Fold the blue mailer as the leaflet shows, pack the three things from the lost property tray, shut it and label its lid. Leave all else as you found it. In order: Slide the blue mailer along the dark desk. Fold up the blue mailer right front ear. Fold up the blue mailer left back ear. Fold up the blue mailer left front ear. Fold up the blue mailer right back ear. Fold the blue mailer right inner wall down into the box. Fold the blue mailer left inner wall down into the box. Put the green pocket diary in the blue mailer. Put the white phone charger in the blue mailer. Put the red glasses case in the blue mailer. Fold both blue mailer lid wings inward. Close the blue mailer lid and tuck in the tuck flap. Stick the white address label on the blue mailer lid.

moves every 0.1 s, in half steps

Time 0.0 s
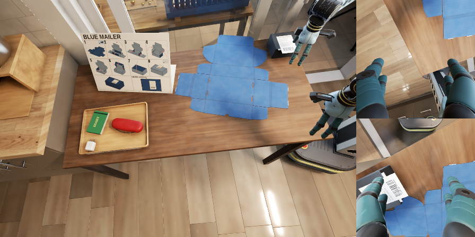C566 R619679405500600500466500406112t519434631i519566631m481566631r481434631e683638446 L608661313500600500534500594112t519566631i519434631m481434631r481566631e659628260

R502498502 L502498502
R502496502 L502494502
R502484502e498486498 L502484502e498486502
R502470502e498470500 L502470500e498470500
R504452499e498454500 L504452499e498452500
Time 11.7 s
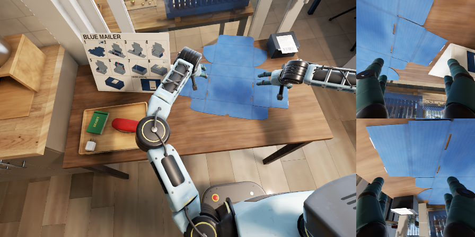C566 R589686370510589544402501520112t519434631i519566631m481566631r481434631e644618302 L496679380502593537401506491112t519566631i519434631m481434631r481566631e467621288

L521548564521562511500
L514532540515540507500
hold
L503502505
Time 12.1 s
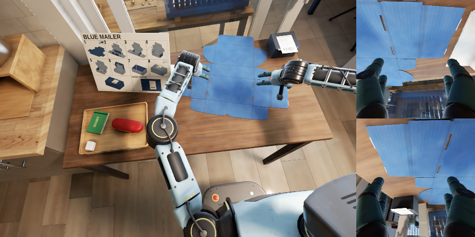C566 R589686370510589544402501520112t519434631i519566631m481566631r481434631e644618302 L499686389509589544402500520112t519566631i519434631m481434631r481566631e471629291

hold
hold
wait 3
R501498496 L499496496
hold
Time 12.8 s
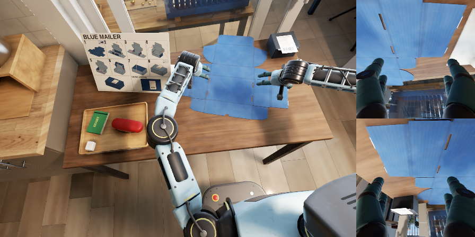C566 R589686370510589544402501520112t519434631i519566631m481566631r481434631e644618302 L499686389509589545402500520112t519566631i519434631m481434631r481566631e471629291

hold
hold
R501528498 L502528494
R502556501 L502556494
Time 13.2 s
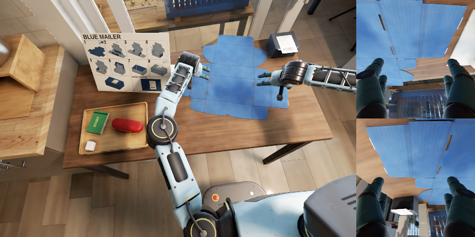C566 R589688370510589544402500520112t519434631i519566631m481566631r481434631e644618302 L499688389509589545402500520112t519566631i519434631m481434631r481566631e471629291

R502582501 L502582494
R502584501502498501500 L501584496e514540509
R503572499 L499572496500498500500e515532507
R501552496 L499552496
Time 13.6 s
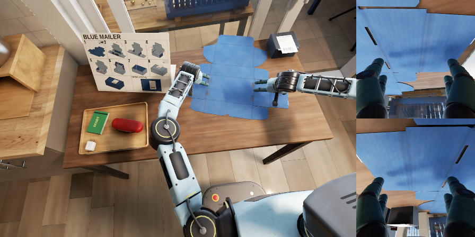C566 R590702370509589545402500520112t519434631i519566631m481566631r481434631e643625304 L499702389509589544402500520112t519566631i519434631m481434631r481566631e472635292

R501536496 L499534496
R499526497 L500526494
L501514496
R499510497 L499508496
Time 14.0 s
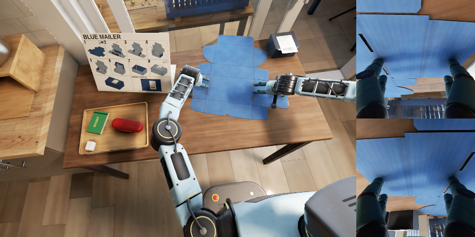C566 R590705370509589545402500520112t518434631i519566631m481566631r481434631e643627304 L499705388509589545402500519112t518567631i519434631m481434631r481566631e473637292

R503510492498498499500 L500508487
R503510486498496499500 L500508475499498502500
R506510477498494499500 L501508458499494502500
R506508468500492500500e515494492 L501508446499492502500
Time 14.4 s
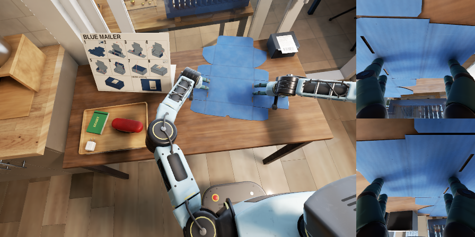C566 R590705368508589545402500517112t517433631i519568630m481566631r481434631e644627304 L499705384508589545401500517112t518567631i519433631m481434631r481566631e470636291

R508508463500490500500t503501501 L504508432499492502500t502498501
R508508456500490500500i500498501 L505508423497490501500e453468470
R510508453500490500500i500497501 L503508415497490501500i500501501e454466468
R510508453500488500500 L505508411497488501500
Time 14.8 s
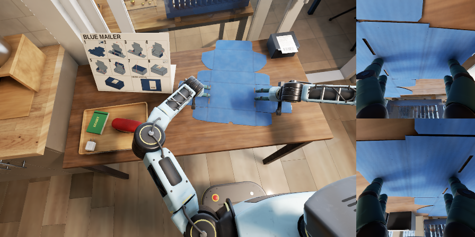C566 R591705361505589546401500511112t518432631i519568630m481566631r481434631e648625302 L499705372505589546401500511112t518567631i519433631m481434631r481566631e461630286

R510508451498488499500t503503501 L503508408498488499500
R509508448498488499500i500496502 L506508407498488499500i500502501
R509508448498488499500 L506508407498488499500
R509508448500488500500t503503500i500495502 L506508407497488501500t502497501i500502500
